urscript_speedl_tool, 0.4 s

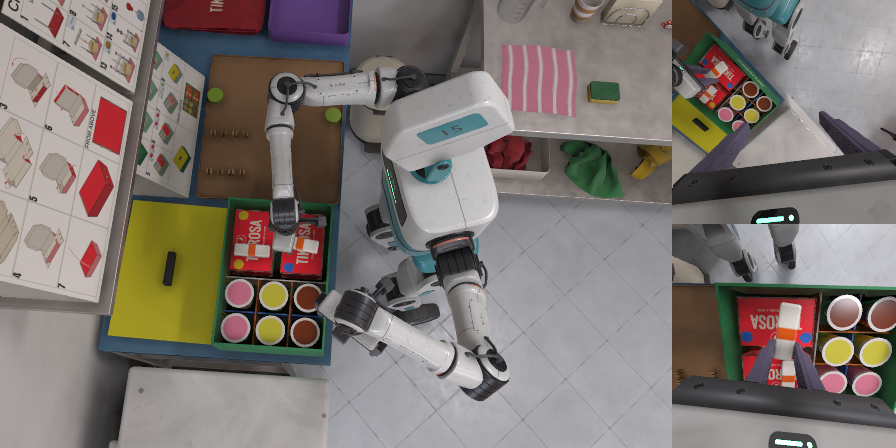R -80 1637 445, 1 100 0, -18 0 -98, 34. L 63 1341 169, 0 100 0, 79 0 -61, 128. Base. Camera 1836, 3 96 29, 100 -3 0

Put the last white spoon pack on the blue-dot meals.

speedl(in_tool([0.016, 0.026, 0.021, 0.01, 0.00, -0.26]), a=5) # right
rq_move(195) # right
speedl(in_tool([0.000, 0.000, 0.000, 0.00, 0.00, 0.00]), a=5) # left
rq_move(0) # left
set_base([0.000, 0.000, 0.000])
